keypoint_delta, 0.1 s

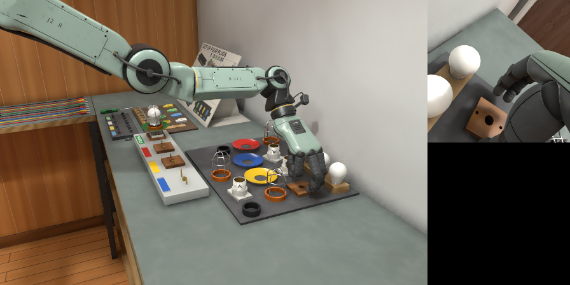R 219 468 840, 0 100 0, 41 0 -91, 70, tips 20 12 149, 31 100 150, 9 101 149, -13 48 79. Base. Camera 512, -1 39 92, 100 3 0

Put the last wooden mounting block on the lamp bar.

R500504501498501502502499494i500500500m499501500r500500500 B500500500
